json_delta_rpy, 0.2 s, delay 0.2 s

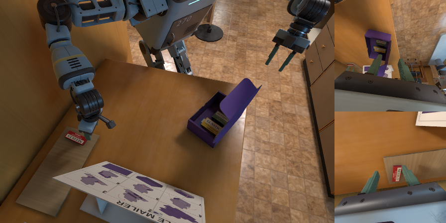R 255 -682 846, -19 -20 -96, 65 -76 2, 63. L 576 11 1032, 7 -46 -88, 99 12 1, 45. Base. Camera 752 -691 1544, -44 37 -82, 64 77 1

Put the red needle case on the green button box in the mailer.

{"right": {"position": {"x": -10.7, "y": -13.5, "z": -16.8}, "rotation": {"roll": 0.2, "pitch": -0.1, "yaw": -3.0}}}
